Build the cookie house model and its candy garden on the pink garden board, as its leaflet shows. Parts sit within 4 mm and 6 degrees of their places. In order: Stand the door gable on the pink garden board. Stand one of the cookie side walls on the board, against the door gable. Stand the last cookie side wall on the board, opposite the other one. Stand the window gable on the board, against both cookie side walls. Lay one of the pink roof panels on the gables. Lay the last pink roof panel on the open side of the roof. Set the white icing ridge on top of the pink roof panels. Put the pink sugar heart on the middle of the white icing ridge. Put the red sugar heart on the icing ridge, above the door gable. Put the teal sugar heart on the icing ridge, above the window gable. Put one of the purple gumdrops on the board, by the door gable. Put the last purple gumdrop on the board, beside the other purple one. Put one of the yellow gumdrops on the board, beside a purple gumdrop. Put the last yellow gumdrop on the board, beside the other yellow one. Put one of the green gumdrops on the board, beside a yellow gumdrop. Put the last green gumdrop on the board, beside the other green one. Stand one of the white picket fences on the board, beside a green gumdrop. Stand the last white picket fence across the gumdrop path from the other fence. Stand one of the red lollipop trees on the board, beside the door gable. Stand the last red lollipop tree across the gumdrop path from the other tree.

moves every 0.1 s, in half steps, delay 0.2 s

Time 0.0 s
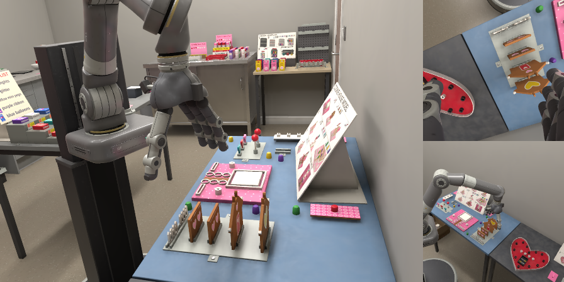C519 R482565420500600500565500576152t500408676i530590678m500590678r470590678e431472502

hold
B496500504
B487500514
B475499527
R499496506 B464499539
B454498549
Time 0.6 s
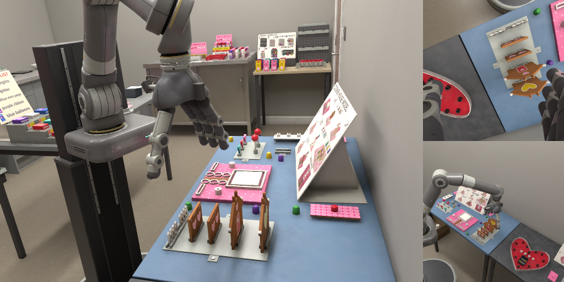C519 R483565431500600500561500579152t500408676i530590678m500590678r470590678e428473507

B446497558
B441497563
R499500502 B438496565
B438496565
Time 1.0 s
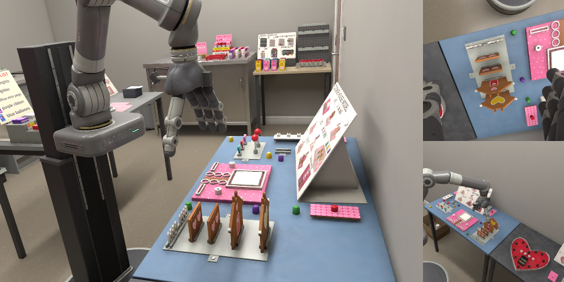C519 R484565460500600500548500588152t500408676i530590678m500590678r470590678e416473528

B441497561
B447497555
B455498549
R501500498 B465498537
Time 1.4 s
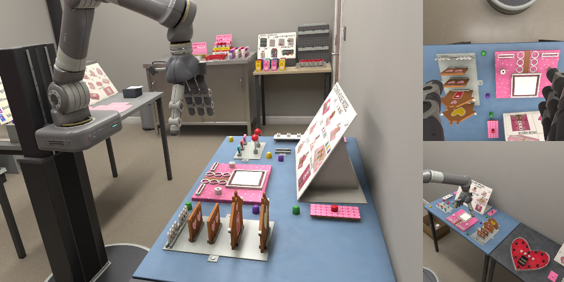C519 R477565498500600500528500596152t500408676i530590678m500590678r470590678e399472548

B476499524
B488499510
R501502494 B501500504
B514500505
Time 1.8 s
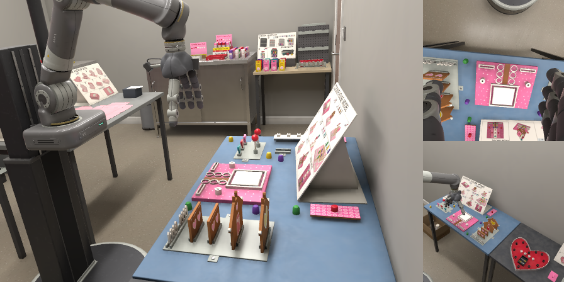C519 R473564508500600500522500598152t500408676i530590678m500590678r470590678e389472556

R504502500 B525500509
B535500514
B544501519
B552501521
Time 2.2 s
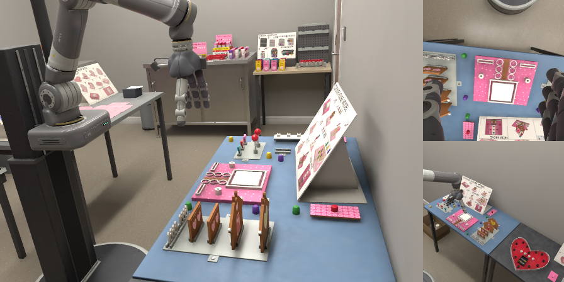C519 R484565508500600500520500598152t500408676i530590678m500590678r470590678e400472554

R504502502 B558501521
B562501522
B564501523
B564501523
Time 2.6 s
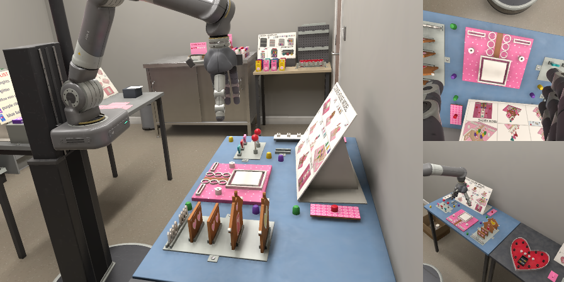C519 R513565514500600500514500599152t500408676i530590678m500590678r470590678e426473554

B561501523
B557501521
B551501518
B542501514
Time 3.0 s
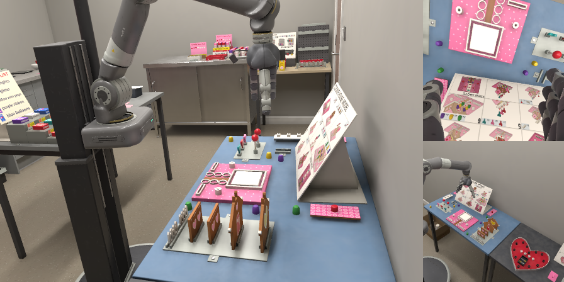C519 R544565521500600500507500600152t500408676i530590678m500590678r470590678e454473555

B532501511
B522500507
B511500502
R496498498
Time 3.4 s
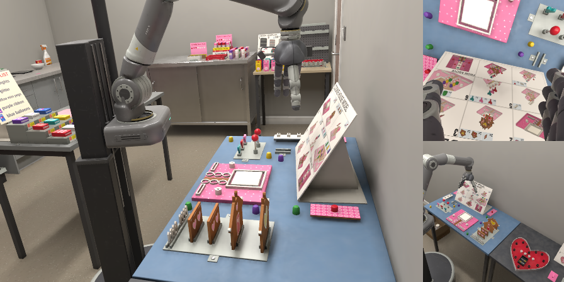C519 R561565526500600500503500600152t500408676i530590678m500590678r470590678e470473557

hold
hold
hold
hold
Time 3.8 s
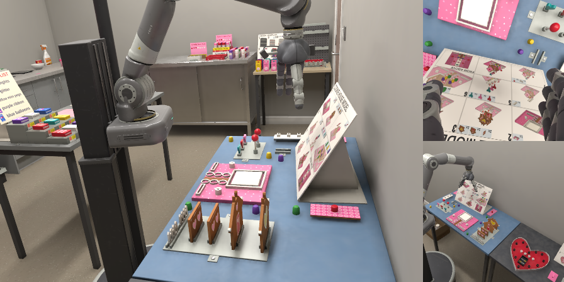C519 R561565526500600500503500600152t500408676i530590678m500590678r470590678e470472557

hold
R493498492500506500500t500506500i500494500m500494500r500494500
R485500480500514500500t500512500i500488500m500488500r500488500
R474506466503522499500i500489500m500489500r500489500
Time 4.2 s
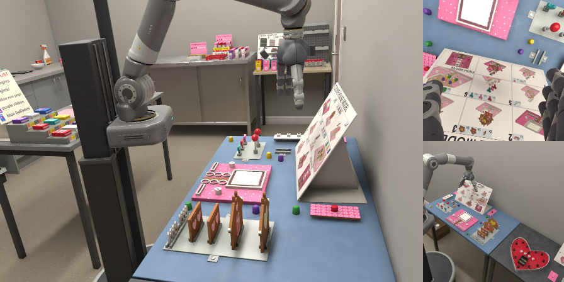C519 R560565525500600500506500600152t500411677i530586679m500586679r470586679e470472557

R468514454503530499500t500509499i500490499m500490499r500490499
R463520447502536501500t500507499i500489499m500489499r500489499
R461522446502538501500t500507500i500489500m500489500r500489500
R460524444501536498500t500507500i500488500m500488500r500488500
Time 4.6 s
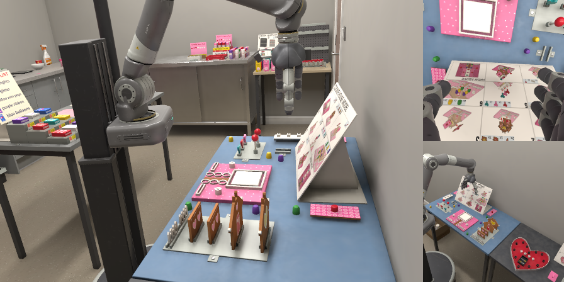C519 R554568516500600501527499596128t500422676i530573678m500573678r470573678e467471555

R460524444501536498500t500507500i500487500m500487500r500487500
R460522444503536499500t500508500i500488500m500488500r500488500
R461520442503536499500t500508499i500488500m500488500r500488500
R461520437501538498500t500509499i500488500m500488500r500488500
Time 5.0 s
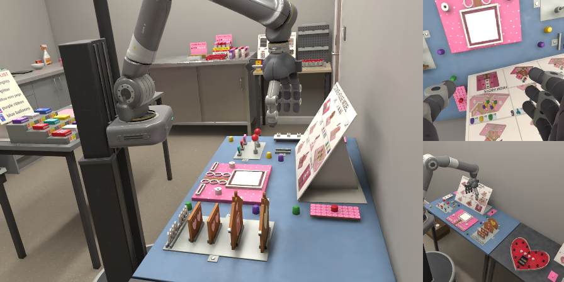C519 R545573503502600503553497585105t500430676i530558678m500558678r470558678e465471552

R460520435501538498500t500510500i500488500m500488500r500488500
R460518435501536498500t500511500i500488500m500488500r500488500
R462516431501536498500t500512500i500488500m500488500r500488500
R459514428501536498500t500511500i500488500m500488500r500488500
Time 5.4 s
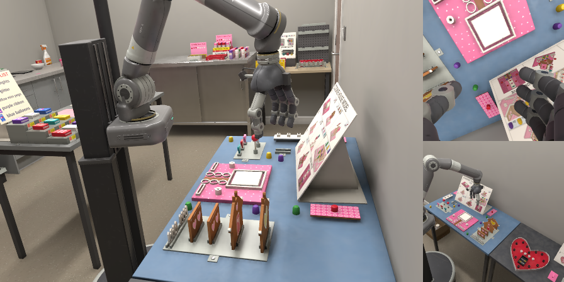C519 R536577489504600503575495566080t500440676i530544678m500544678r470544678e465472548

R461516429501536498500t500512500i500488500m500488500r500488500
R462516431501536498500t500512500i500488500m500488500r500488500
R461516433501536498500t500512500i500488500m500488500r500488500
R458518434499536497500t500512500i500495500m500495500r500495500
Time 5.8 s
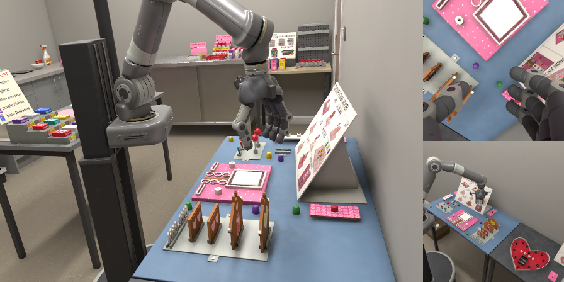C519 R528581473506600503590493542053t500454676i530529678m500529678r470529678e466474542

R462520436499536497500t500512500i500495500m500495500r500495500
R461520437498538499500t500512500i500497500m500497500r500497500
R461522437498538499500t500512500
R462522440499536497500t500502499
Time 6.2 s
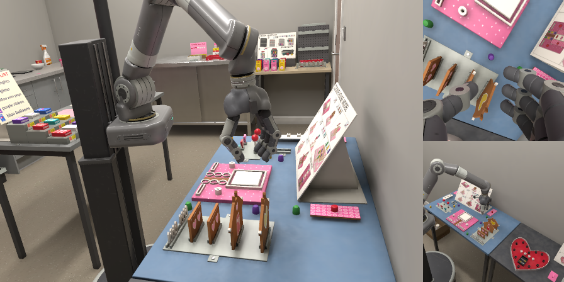C519 R518586457508600501599492510029t500469676i530521678m500521678r470521678e467476536

R462524440499536497500t500509497i500494498m500494498r500494498
R465524444499534497500t500503500i500499500m500499500r500499500e514520475
R466524449499532497500t500509498i500496499m500496499r500496499
R476522462499524497500t500515495i500493498m500493498r500493498
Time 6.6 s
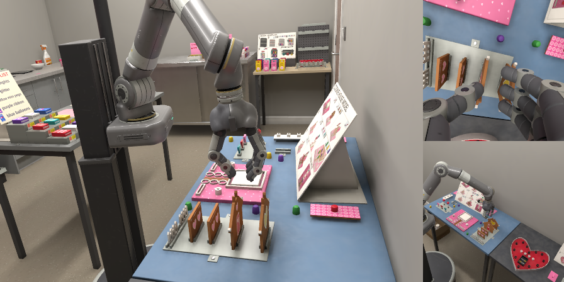C519 R509591444509600499598490483019t500476675i530518677m500518677r470518677e470481529

R483520474498516499500t500499500i500501500m500501500r500501500
R491510487t500497502i500504501m500504501r500504501
Ri500506502m500506502r500506502
hold
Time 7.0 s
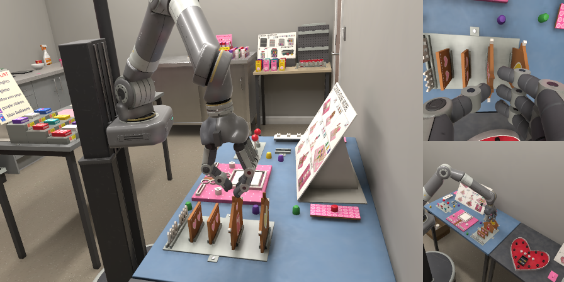C519 R506595439510599497596490473014t500480674i530517677m500517677r470517677e471484526

R501500503500500500500t500499501
hold
hold
hold
R502500501
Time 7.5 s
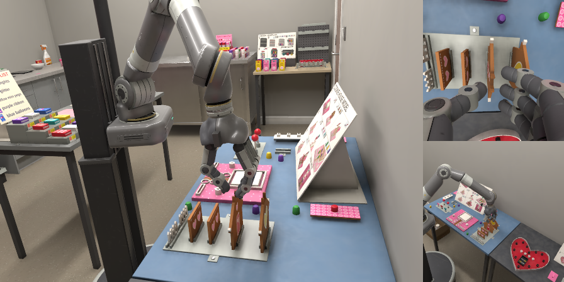C519 R506594439510599497596490474019t500477676i530520678m500520678r470520678e471483526

hold
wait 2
R500518500
R500536500
R500542500
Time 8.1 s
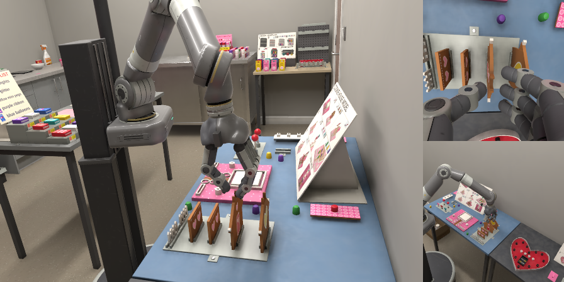C519 R507595439510599497596490474019t500477676i530520678m500520678r470520678e472484525

R500538500
R500534500
R500528500
R500516500
